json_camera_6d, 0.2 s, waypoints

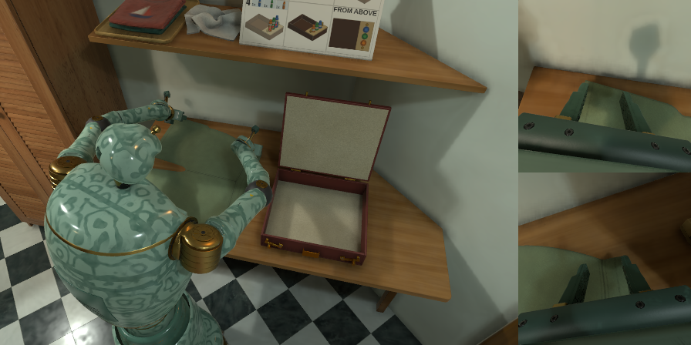R -26 -106 1615, 18 -4 98, 96 22 -17, 50. L -389 -272 1767, 19 -2 98, 96 23 -18, 50. Base. Camera 1184, 1 -66 -75
{"right": {"position": [-0.026, -0.106, 1.615], "rotation": [0.213, -0.974, -0.078, 0.959, 0.224, -0.172], "gripper": 0.050}, "left": {"position": [-0.389, -0.272, 1.767], "rotation": [0.219, -0.974, -0.063, 0.957, 0.227, -0.179], "gripper": 0.050}, "base": [0.000, 0.000, 0.000]}

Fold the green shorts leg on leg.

{"right": {"position": [-0.026, -0.105, 1.627], "rotation": [0.213, -0.974, -0.078, 0.959, 0.224, -0.172], "gripper": 0.050}, "left": {"position": [-0.386, -0.272, 1.781], "rotation": [0.220, -0.973, -0.064, 0.957, 0.228, -0.179], "gripper": 0.050}, "base": [0.000, 0.000, -0.001]}
